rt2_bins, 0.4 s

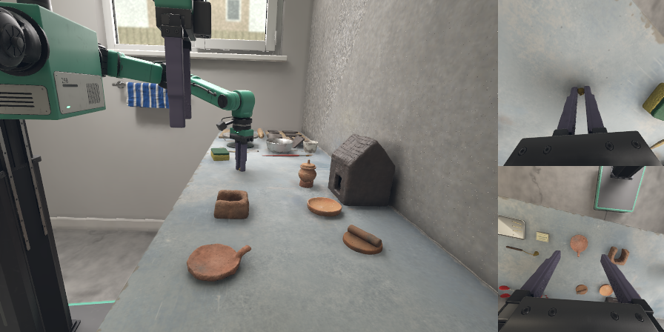R 398 -333 247, 0 0 -100, 0 100 0, 80. L 534 163 14, 0 0 -100, -58 81 0, 13. Camera 441 -699 284, 13 95 -29, 99 -13 3

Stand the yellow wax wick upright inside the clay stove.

0 128 128 128 128 128 128 0 128 127 135 128 128 128 215
